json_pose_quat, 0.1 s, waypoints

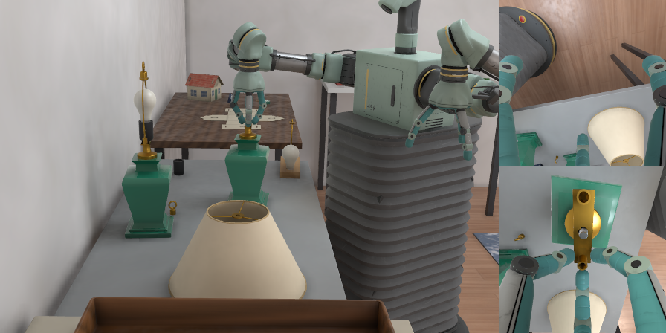R 484 -144 993, -2 -4 -100, -52 85 -2, 23, tips 0 -19 146, 17 10 147, -17 9 146. L 289 438 1037, 0 0 -100, 22 97 0, 142, tips 0 82 147, 71 -41 147, -71 -41 147. Base. Camera 1379 1426 1421, -47 -83 -30, -87 50 1
{"right": {"position": [0.484, -0.144, 0.993], "rotation": [0.013, 0.272, -0.962, 0.015], "gripper": 0.023, "thumb": [0.000, -0.019, 0.146], "index": [0.017, 0.010, 0.147], "middle": [-0.017, 0.009, 0.146]}, "left": {"position": [0.289, 0.438, 1.037], "rotation": [0.001, 0.113, 0.994, 0.000], "gripper": 0.142, "thumb": [0.000, 0.082, 0.147], "index": [0.071, -0.041, 0.147], "middle": [-0.071, -0.041, 0.147]}, "base": [0.000, 0.000, 0.000]}

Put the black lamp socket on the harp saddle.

{"right": {"position": [0.483, -0.145, 1.004], "rotation": [0.011, 0.272, -0.962, 0.015], "gripper": 0.025, "thumb": [0.000, -0.021, 0.146], "index": [0.019, 0.010, 0.146], "middle": [-0.019, 0.011, 0.146]}}
